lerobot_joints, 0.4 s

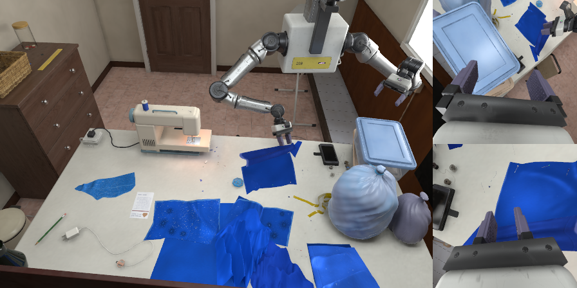R joints 41 52 -81 127 10 -62 -114, 428 -162 115, 64 24 -73, 36 -93 0, 35. L joints 25 53 0 133 -95 86 -5, 423 272 391, 43 -59 -68, -81 -59 -1, 94. Torso joints 375. Base. Camera 1559 -539 1186, -73 1 -69, 2 100 -1
{"right_j1.pos": 41.4, "right_j2.pos": 51.7, "right_j3.pos": -80.9, "right_j4.pos": 127.4, "right_j5.pos": 9.7, "right_j6.pos": -62.3, "right_j7.pos": -113.9, "right_grip.pos": 37, "left_j1.pos": 24.8, "left_j2.pos": 53.3, "left_j3.pos": -0.1, "left_j4.pos": 133.1, "left_j5.pos": -94.5, "left_j6.pos": 85.6, "left_j7.pos": -4.6, "left_grip.pos": 100, "t1.pos": 374.8, "forward.pos": 0.0, "left.pos": 0.0, "turn_left.pos": 0.0}

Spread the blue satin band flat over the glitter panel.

{"right_j1.pos": 33.2, "right_j2.pos": 45.8, "right_j3.pos": -85.3, "right_j4.pos": 126.9, "right_j5.pos": -2.1, "right_j6.pos": -65.1, "right_j7.pos": -111.0, "right_grip.pos": 37, "left_j1.pos": 24.8, "left_j2.pos": 53.2, "left_j3.pos": -0.1, "left_j4.pos": 133.1, "left_j5.pos": -94.6, "left_j6.pos": 85.5, "left_j7.pos": -4.6, "left_grip.pos": 100, "t1.pos": 374.8, "forward.pos": 0.0, "left.pos": -0.1, "turn_left.pos": 0.0}
